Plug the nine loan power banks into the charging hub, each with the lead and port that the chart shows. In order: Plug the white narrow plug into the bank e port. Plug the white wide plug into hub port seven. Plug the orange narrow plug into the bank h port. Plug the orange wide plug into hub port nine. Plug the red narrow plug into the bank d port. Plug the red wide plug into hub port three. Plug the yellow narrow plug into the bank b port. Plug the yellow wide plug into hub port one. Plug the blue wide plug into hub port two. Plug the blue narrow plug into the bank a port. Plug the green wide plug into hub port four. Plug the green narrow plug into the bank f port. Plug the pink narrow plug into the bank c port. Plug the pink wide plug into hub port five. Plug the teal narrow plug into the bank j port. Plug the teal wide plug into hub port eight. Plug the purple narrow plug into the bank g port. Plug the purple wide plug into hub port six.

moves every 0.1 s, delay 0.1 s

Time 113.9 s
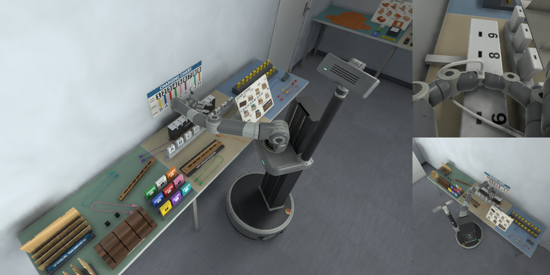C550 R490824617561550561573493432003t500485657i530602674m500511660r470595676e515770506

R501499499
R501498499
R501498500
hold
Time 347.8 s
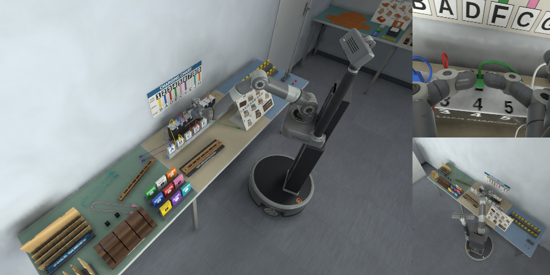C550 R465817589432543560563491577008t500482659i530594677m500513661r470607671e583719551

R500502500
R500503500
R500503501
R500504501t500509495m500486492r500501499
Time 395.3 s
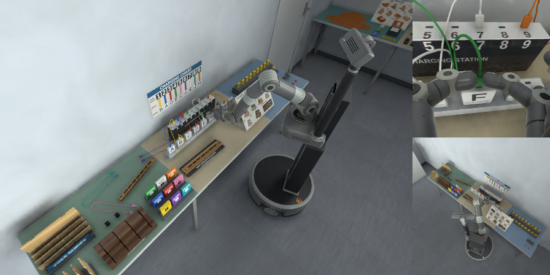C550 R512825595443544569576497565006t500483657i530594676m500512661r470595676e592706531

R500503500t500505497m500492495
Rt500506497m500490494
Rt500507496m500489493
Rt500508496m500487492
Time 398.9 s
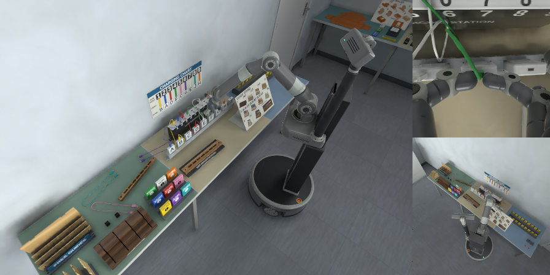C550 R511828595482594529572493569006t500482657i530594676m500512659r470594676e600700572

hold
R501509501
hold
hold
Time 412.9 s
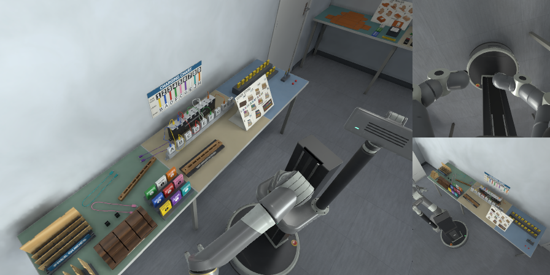C550 R497775297507600504453500588030t500472658i530624657m500525660r470625657e573683347

B553496432
B551496437
B549497439
B546497443
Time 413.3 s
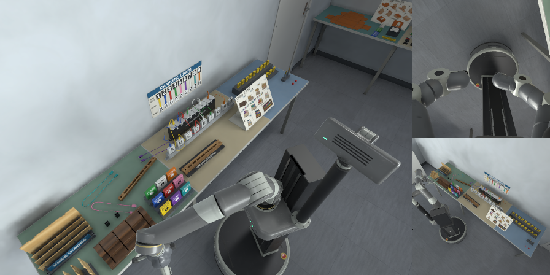C550 R454775317507600502474500597030t500472658i530624657m500525660r470625657e539683349

B543497447
R501499500 B539498452
B536498458
B532499461
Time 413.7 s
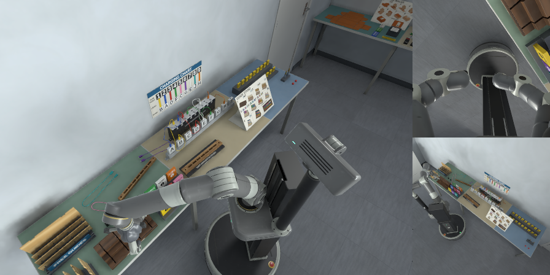C550 R423775339507600500492500600030t500472658i530624657m500525660r470625657e513683355

B529499466
R501500500 B525499471
B521499476
R501500499 B517500482
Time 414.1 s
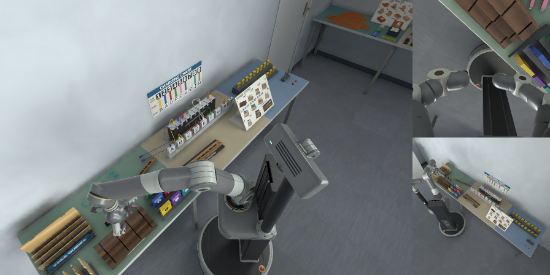C550 R405775357507600500504500600030t500472658i530624657m500525660r470625657e496683362

B513500486
R501499499 B508500489
B504500493
hold
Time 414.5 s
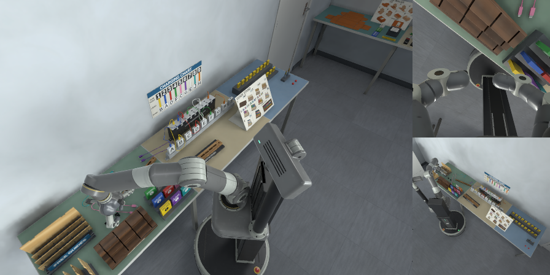C550 R397775364507600499509500600030t500472658i530624657m500525660r470625657e489683365

hold
hold
R498509505504502497500 B500500500
R495519511508505494500
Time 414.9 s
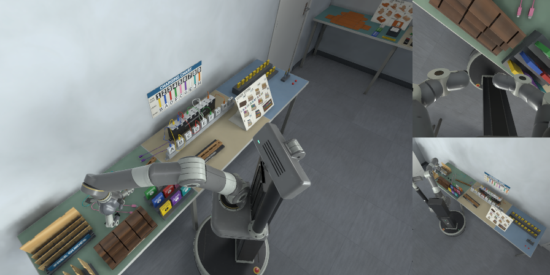C550 R397775364507600499509500600030t500472658i530624657m500525660r470625657e488683365

R490530516513508490500
R488537522517508487500
R487544526516504486500
R487548527513499487500
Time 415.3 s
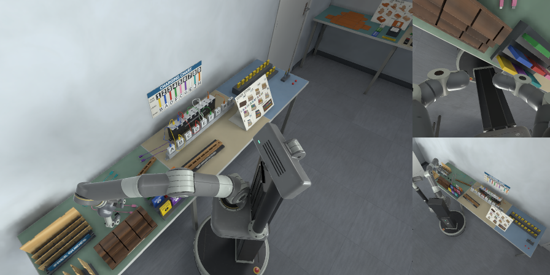C550 R394787372522596516518480596030t500472658i530624657m500525660r470625657e475696358

R487549530505490490500
R487549531497485492500
R488548533491488494500
R488548532488495496500
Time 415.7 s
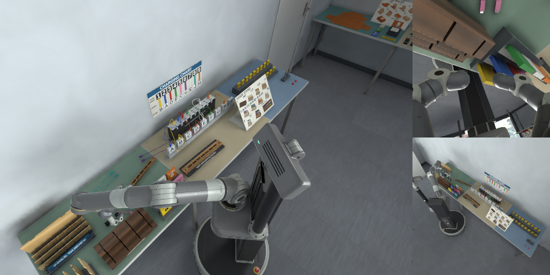C550 R389808384535589528502470595030t500472658i530624657m500525660r470625657e458715360

R488548530488507497500
R489547526491518496500
R492546520493523496500
R494544514494524497500
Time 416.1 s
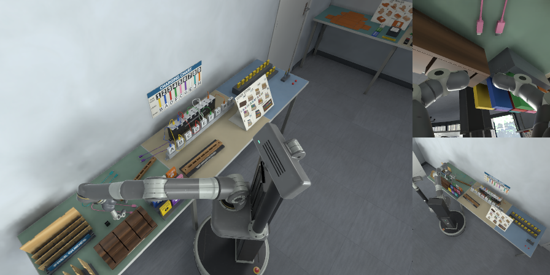C550 R384829397544589511508484598030t500472658i530624657m500525660r470625657e445733375

R497537508495517498500
R499530503497508499500
R499517500499503501500
R499505499
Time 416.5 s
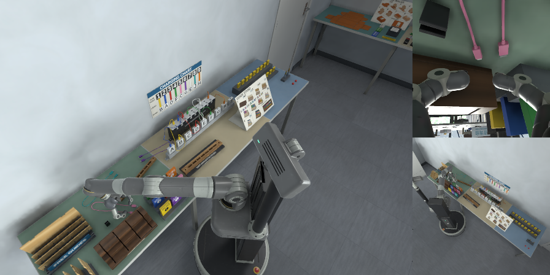C550 R383846401549587494532489594030t500472658i530624657m500525660r470625657e440751387

hold
hold
hold
hold
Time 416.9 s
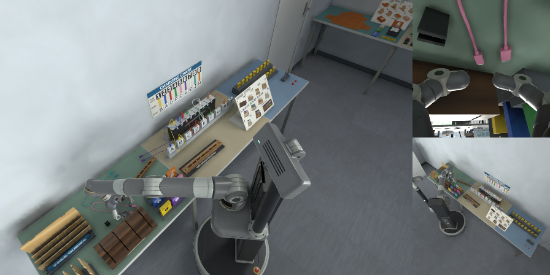C550 R383848401548588493533490594030t500472658i530624657m500525660r470625657e440751387

hold
R500499500
hold
hold
hold
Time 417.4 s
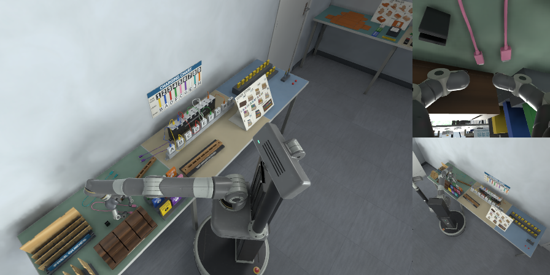C550 R383847400548588493533490594030t500472658i530624657m500525660r470625657e440751387

R499507501500498500500t500501500m500498500
R499514502500495499500t500504499i500496503m500494498r500498502
R499518501500494499500t500502500i500500501m500498499r500499500
R499517500500495500500t500505499i500496504m500494498r500497502
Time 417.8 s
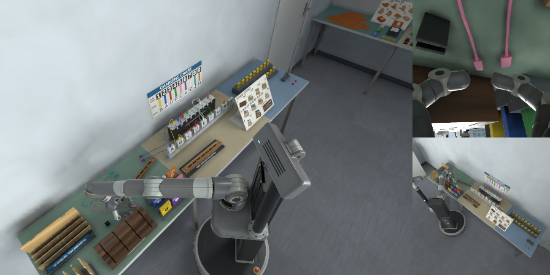C550 R382851401549587495528490595025t500474657i530622659m500522659r470624658e440755387

R500513500500497500500t500500501i500502498m500499500r500501499
R500509500t500502499i500497503m500495499r500501499
R499507500t500499501i500502498m500503502r500508493
R499504500i500505496r500505496
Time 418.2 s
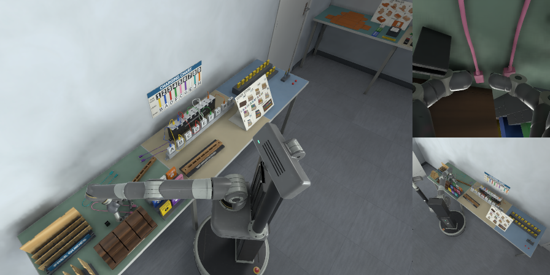C550 R382857401549587497524490596020t500476657i530620661m500519658r470620661e439760388

Ri500505496
hold
Rt500498501
Ri500501499
Rt500503501m500496500
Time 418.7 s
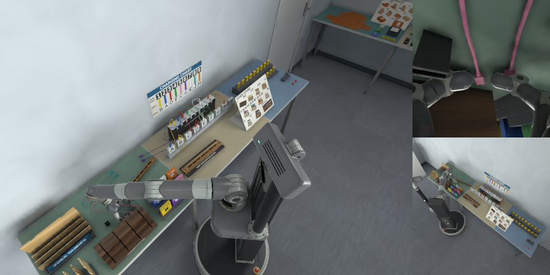C550 R382857401549587497524490596023t500476657i530623658m500522660r470625657e439761388

Rt500504501m500495500
Rm500495500
R501502501t500504500m500495500
Rm500495500
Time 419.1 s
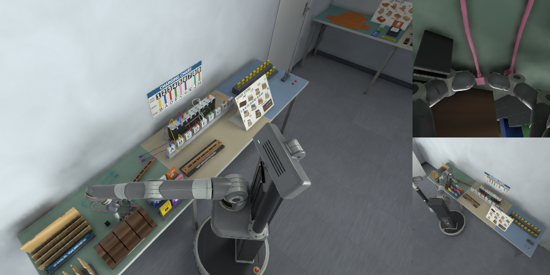C550 R382857401549587497524490596015t500480657i530623658m500518660r470625657e439761388

Rt500503501m500495500
Rt500503501m500495500
Rt500503501m500495500
Rt500500501m500498500
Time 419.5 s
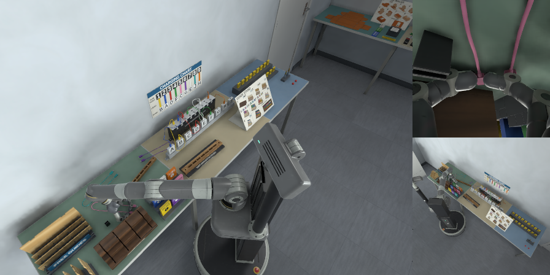C550 R382857401549587497524490596007t500483658i530623658m500513660r470625657e439761388

Rt500502498i500500499m500494496r500498502
Rt500505496i500497503m500489493r500494505
Rt500508495i500493506m500485490r500493506
Ri500492506m500486491r500492506
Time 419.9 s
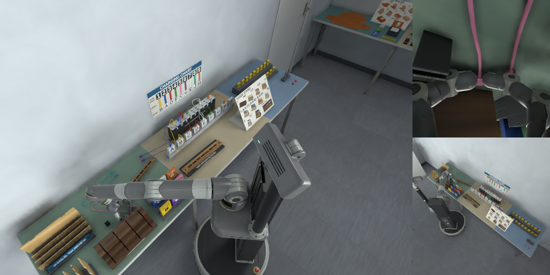C550 R382857401549587497524490596006t500483657i530620661m500512660r470621660e439761388

Rt500509495i500491507m500485491r500492506
Ri500491507r500492506
Rt500510495r500492505
Ri500491506r500492505
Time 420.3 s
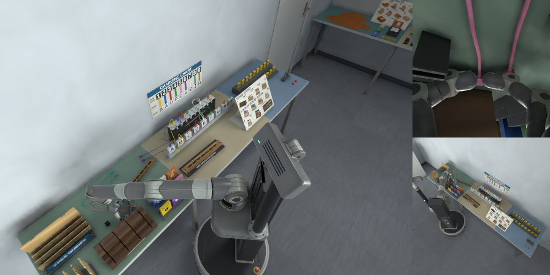C550 R382857401549587498524489596006t500483658i530617664m500511660r470612667e439761388

R501499499r500492505
R501486499499499501500r500492505
R501470498r500492504
R501451499498497503500
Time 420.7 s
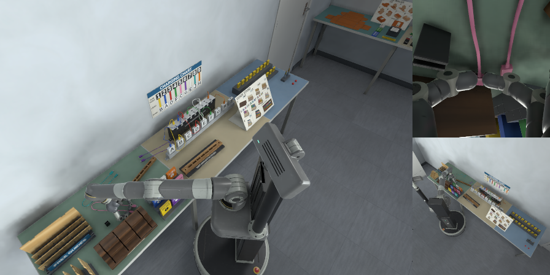C550 R382853401548588498524489597006t500483658i530605672m500511660r470603673e439758387

R501439501499496505500t500508495i500504498m500487493r500496502
R502430501499495506500m500489494r500496502
R503426502500494506500m500487493
R503424504500494507500t500509494m500486492
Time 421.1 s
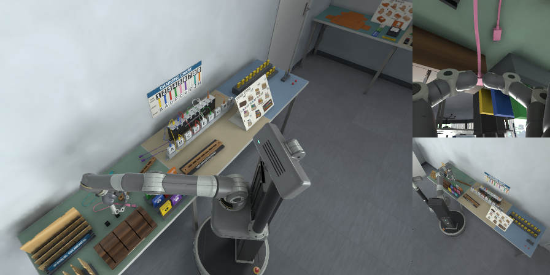C550 R382826401541591499518493598006t500483658i530606671m500511660r470597676e444734382

R503424504499494507500t500510494m500485492
R503424504499494507500
R503424504499494507500i500499500
R503424504499494508500
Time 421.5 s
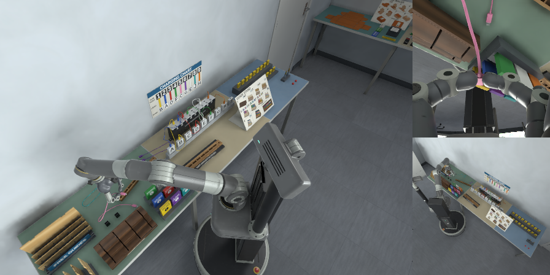C550 R383793403529596502510495599006t500483658i530608671m500511660r470595676e456709381

R503425505499494509500i500498501m500485491
R503425505498495509500i500495503
R503425505498495509500
R503426505498495510500
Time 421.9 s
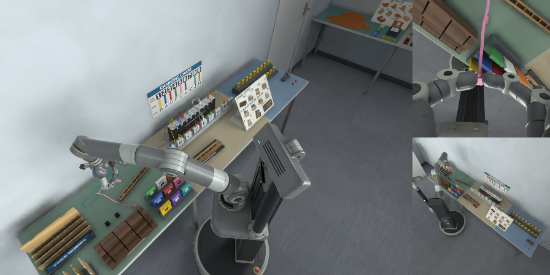C550 R384760405514599501502498600005t500483658i530604672m500511660r470595676e469693383

R504426505498495511500
R504426505498495511500
R504427506497495511500
R508429511497496512500
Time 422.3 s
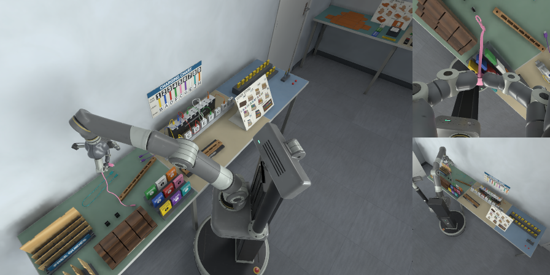C550 R385727407497600499494501600005t500483658i530602674m500511660r470595676e480684387

R516433519497497513500
R527441531497497513500
R536453540497497513500
R543470548497498513500e555476508
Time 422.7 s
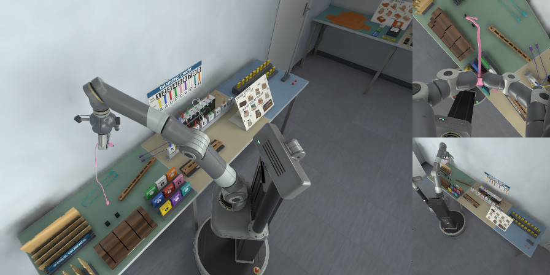C550 R394699417478597494488503599005t500483658i530602674m500511660r470595676e490678393

R547484552497499513500
R549493554497500513500
R550497556497501513500
R551499556497502513500
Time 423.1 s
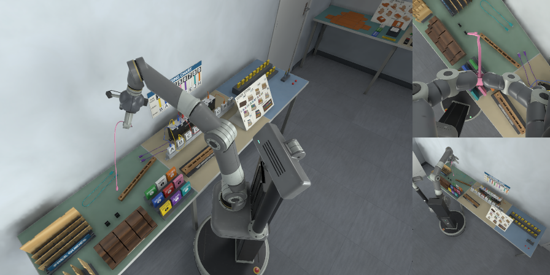C550 R414693440459590489486506599005t500483658i530601674m500511660r470595676e515668397

R551499555498502513500
R552500554498503513500
R554501552498504512500
R557503550498505511500
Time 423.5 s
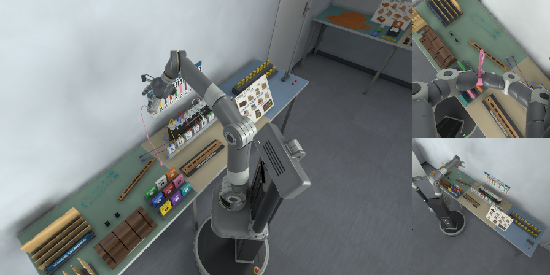C550 R437692464441580487488507599005t500483658i530601674m500511660r470595676e534666398

R558505548498505511500t500509494i500499500m500487492r500499500
R559507545499506510500t500510494m500485492
R560508543499507509500i500499500
R562509540499507508500t500509494i500497501m500487492
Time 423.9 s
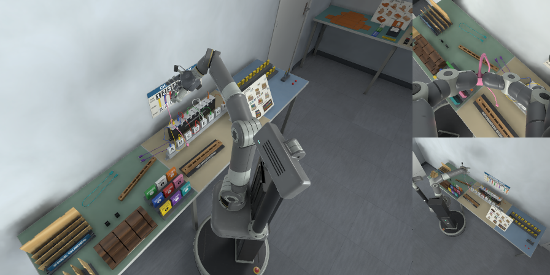C550 R462694485428568491495508600005t500483658i530600674m500511661r470594677e540666398

R562510538499508508500i500496502m500486491
R554509533499507506500t500510494m500485491
R546508528499506504500i500496501
R541508526500506504500i500498501
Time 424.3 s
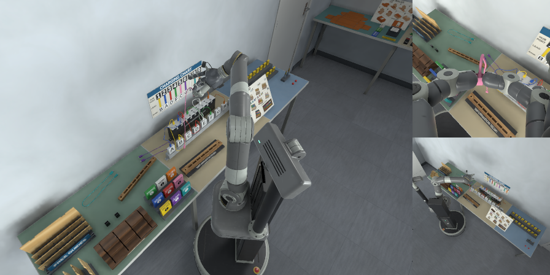C550 R488698501420560498505509599005t500483658i530597676m500511661r470594677e534667403

R541508526500507504500
R544508527500507503500
R545508528500507503500
R547510530500508503500
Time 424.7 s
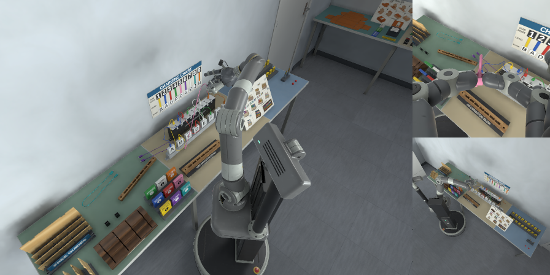C550 R507701512417555507514509599005t500483658i530595676m500511661r470594677e526669415

R550511531500509503500
R555513533501510502500e509516541
R558516535501511502500e514519543
R555526535502512502500e517519538
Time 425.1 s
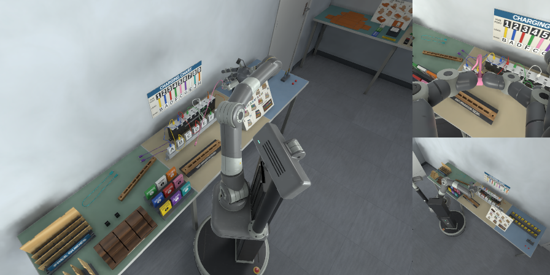C550 R530706527416552519527509596005t500483658i530595677m500511661r470594677e528675432

R551537533502512501500
R537551525502512500500
R520564516503512500500
R506550507502509500500e484511514
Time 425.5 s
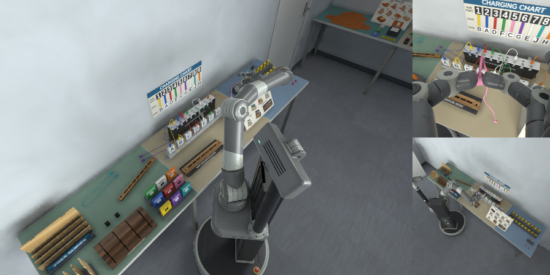C550 R550725540420549533542508590005t500483658i530595676m500511661r470594676e534684448

R501521501501504499500
Rt500509494i500499500
Rt500508495m500487492
Rt500506497i500499500m500491495r500499500
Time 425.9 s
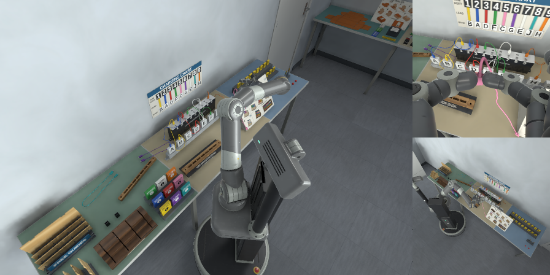C550 R551734541422549539547506588005t500483658i530594677m500511661r470594676e530687451

Rt500504497m500493496
R499500500r500501500
R499500500r500501500
hold
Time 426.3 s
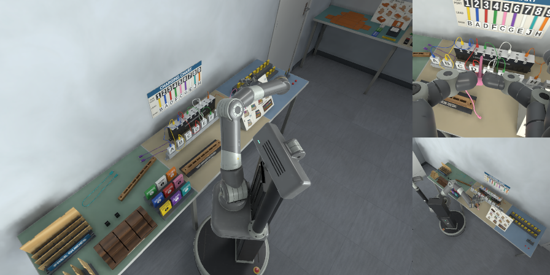C550 R551734541422549539547506588006t500483658i530594677m500511661r470594676e530687451

hold
hold
hold
R500528502501503500500
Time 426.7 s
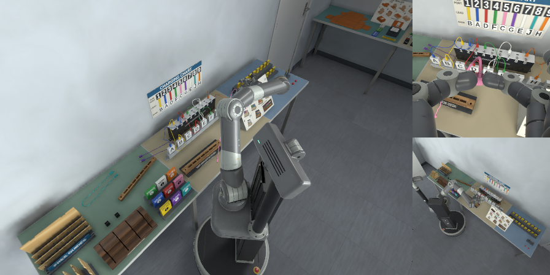C550 R550734541422549539547506588006t500483658i530594677m500511661r470594676e529687451

R501555503502507500500
R498565502502508500500t500506497i500501500m500492495e480518517
R496563500502508499500m500490494e478520518
R492562499502508498500t500507496m500489493e477521517
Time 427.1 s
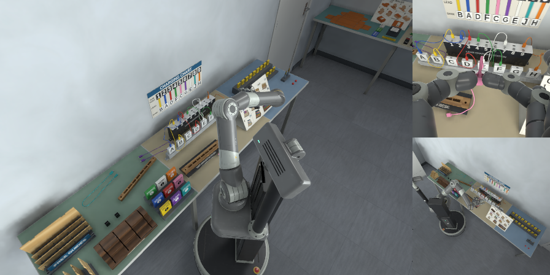C550 R550757542426548547555504583006t500483658i530594677m500511661r470594677e525692456

R486560500502508498500t500508495m500487492e475522515
R473552502502508499500t500509495m500486491e466522510
R460543503502507499500t500510494m500485490e456521503
R449531504501505498500t500511494m500484490e450518494
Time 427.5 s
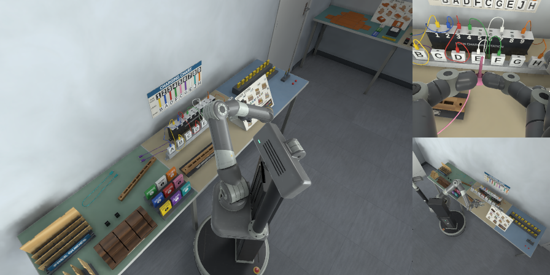C550 R542781543432547557564500577006t500483658i530595677m500511661r470594677e513701463

R442520506501503499500e449515486
R439512507e450512481
R438508506t500509495i500499500m500486492e453512478
R438505506t500508496m500487493e456511475
